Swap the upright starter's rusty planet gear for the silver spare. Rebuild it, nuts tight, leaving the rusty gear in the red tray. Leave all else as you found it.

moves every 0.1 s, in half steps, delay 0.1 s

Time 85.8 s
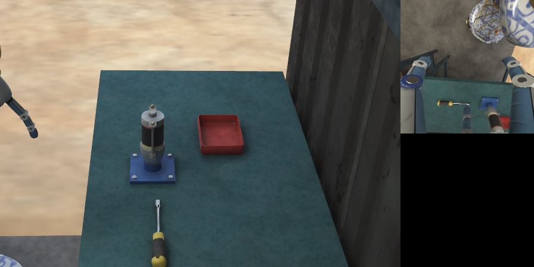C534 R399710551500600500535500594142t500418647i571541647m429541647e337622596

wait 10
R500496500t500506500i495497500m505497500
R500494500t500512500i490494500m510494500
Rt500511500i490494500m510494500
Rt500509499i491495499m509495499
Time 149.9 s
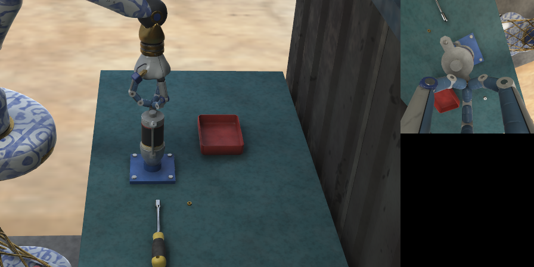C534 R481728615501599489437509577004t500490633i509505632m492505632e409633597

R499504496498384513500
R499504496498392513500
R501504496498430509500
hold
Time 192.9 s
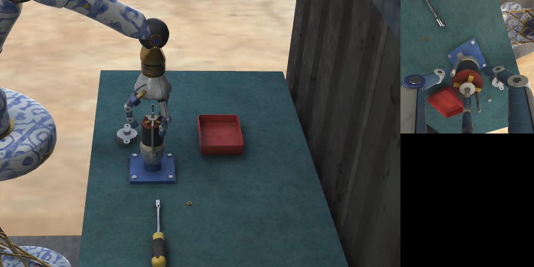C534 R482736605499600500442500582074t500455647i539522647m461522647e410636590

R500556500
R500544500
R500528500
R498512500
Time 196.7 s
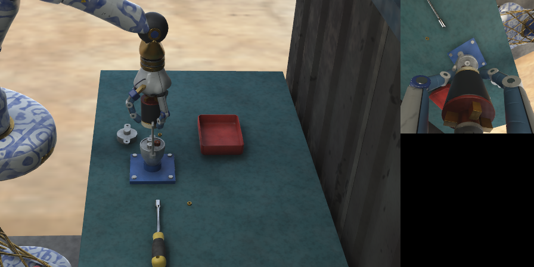C534 R482728605500600500442500582052t500467646i530517646m470517646e408634592

R486448458
R479466441
R475482432
R474496428
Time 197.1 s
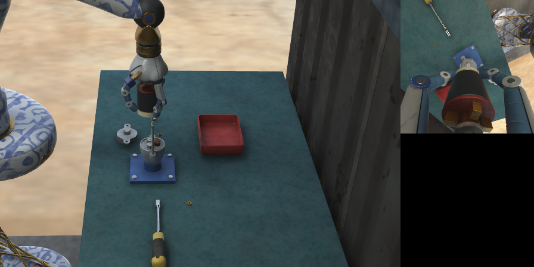C534 R481718599500600500442500582052t500467646i530517646m470517646e401631592

R476506429
R477520433
R478532439
R481544445
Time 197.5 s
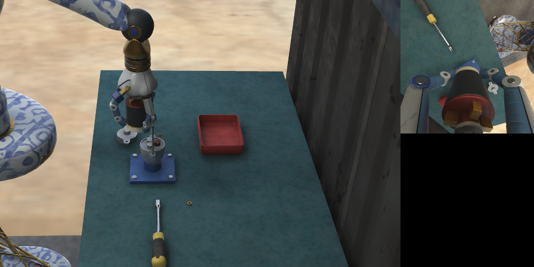C534 R475720582500600500442500582052t500467646i530517646m470517646e398630588

R485552452
R487558462
R488562468
R489564474
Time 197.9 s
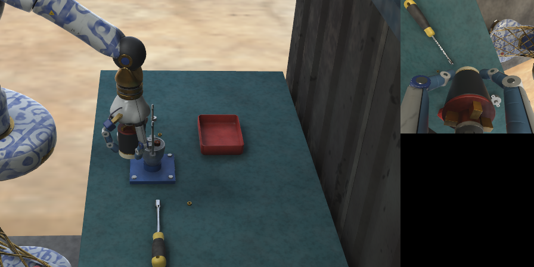C534 R472732571500600501442499582052t500467646i530517646m470517646e399633582

R491564473
R491566475
R491566475
R492566479
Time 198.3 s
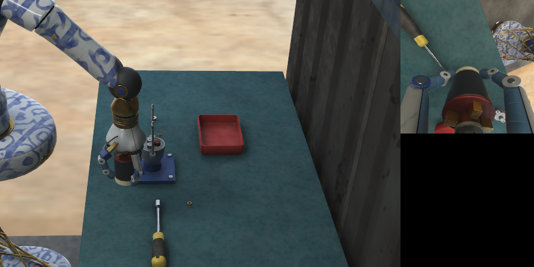C534 R470748565500600501442499582052t500467646i530517646m470517646e403638576

R493562483
R496554491
R497544496
R498530500
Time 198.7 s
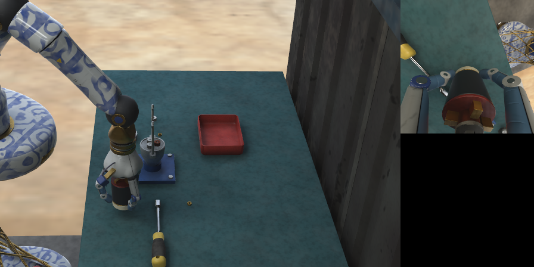C534 R468762561500600501442499582052t500467646i530517646m470517646e408644570

R498518500
R500512502
R500508500
R500502500m517492494
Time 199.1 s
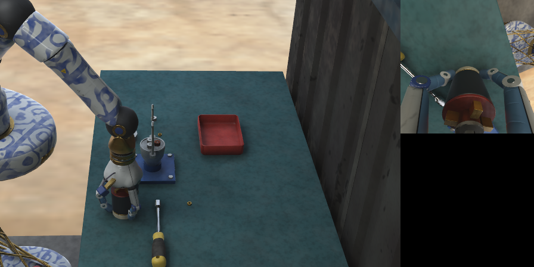C534 R468769562500600500442500582052t500467646i530517646m470517646e411647569

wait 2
R498502500t500510498i486492496m516493495
Rt500497503i498499502m504500502
Rt500476505i516509505m487509504
Rt500463502i534520502m469519502
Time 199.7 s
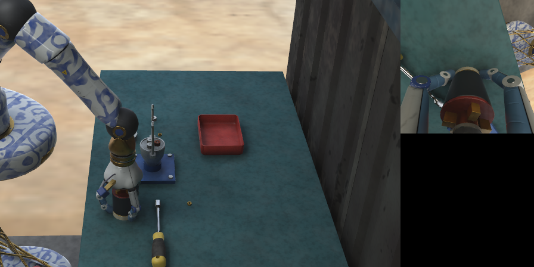C534 R468769562500600500442500582053t500465647i530517647m469517647e412648569

Rt500461499i536521500m466520500
Rt500475496i532519497m472515497
Rt500487497i523513495m484509496
Rt500494498i513508494m491505497
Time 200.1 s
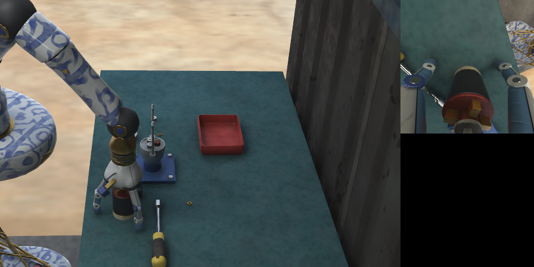C534 R468769562499600500442500582131t500424649i562536650m437536649e412648569

Rt500496499i509505496m494504498
R500494500t500502499i500500499m500500499
R500488500t500513499i491495501m507496500
R500476500t500512500i486492502m511494500
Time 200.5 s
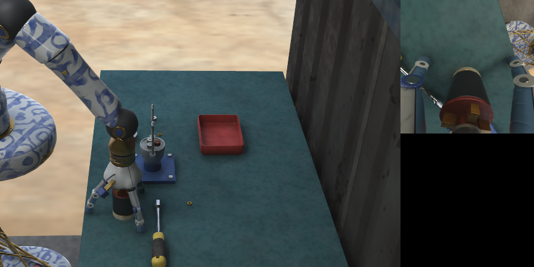C534 R468769562500600500442500582142t500418647i575543645m429541646e412647569

R500448500t500510500i488493501m510494500
R500422500t500506500i490494500m510494500
R500406500t500505500i490494500m510494500
R500398502500502500500t500504500i490494500m510494500
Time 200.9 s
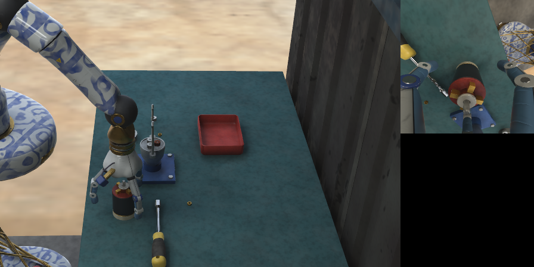C534 R468759562500600500442500582119t500433647i559534647m442534647e407642571

R504398509500516502500t500505500i490494500m510494500
R506400519500536502500t500506500i490494500m510494500
R513406536502564500500t500508500i496498500m504498500
R518414552502592500500t500508500i496498500m504498500
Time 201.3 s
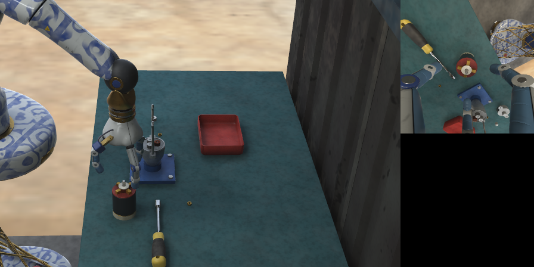C534 R469737563500600499454501589096t500439647i547527647m454526647e399634580

R525428565502608502500t500509500i497498500
R526444570502612502500t500499500i495497500m505497500
R527460578502612500500t500511499i481489496m519489496
R531474586502610500500t500503500i499500500m500499500
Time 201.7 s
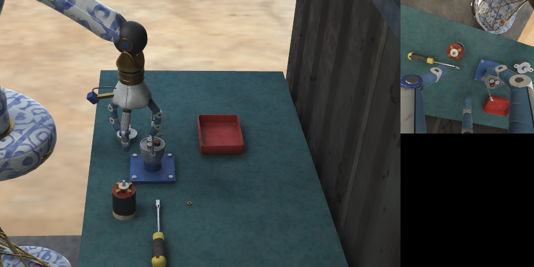C534 R473721576500600500527500596083t500448647i542524647m458524647e398630591

R534488591502610500500t500500499i503502500m497502500
R534502593502610500500t500499500i509505501m491505501
R528524582502596500500
R523550565502576500500
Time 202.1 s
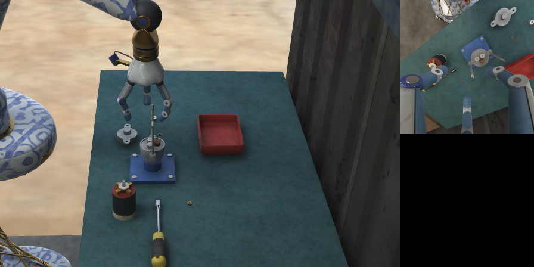C534 R480718596500600499590500544078t500451646i540523646m461523646e402630599

R515574538502546500500
R507588513502518500500
R500576500
R498552498e518512486
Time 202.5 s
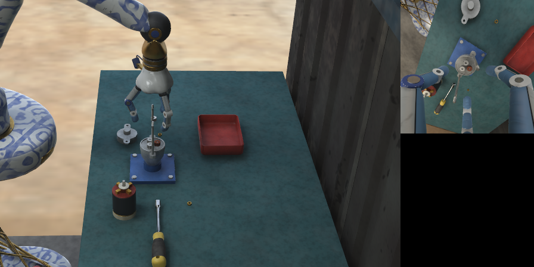C534 R483733605499600500600501508079t500452647i542524646m459524646e411633601

R498526500
hold
hold
hold
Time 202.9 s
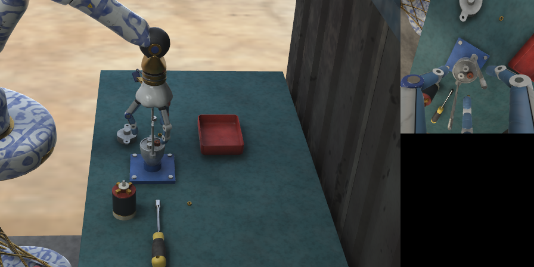C534 R483740606500600500600500508079t500452647i542524646m459524646e413635599

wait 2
Ri489494501m511494501
Ri490495502m509495502
Ri490495501m510495501
Ri489494500m511494500
